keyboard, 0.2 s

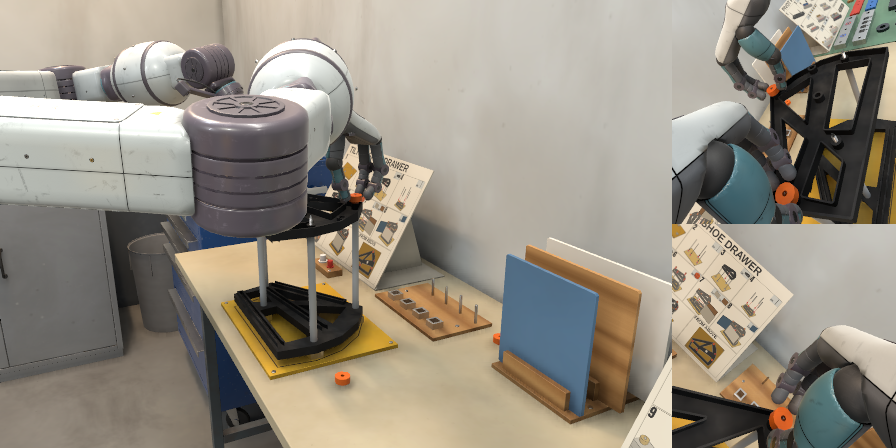R 31 268 1074, 1 100 -2, 78 1 63, 27, tips 21 35 153, 34 82 155, 9 81 154. L -162 268 1182, -1 100 0, -94 -1 34, 25, tips 23 -35 152, 34 -81 154, 8 -81 154. Base. Camera 547, 0 30 96, 100 1 0

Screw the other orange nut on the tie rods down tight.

R> q16 thumb 1 0 1 L> q17 thumb -1 1 1 middle 1 -1 1
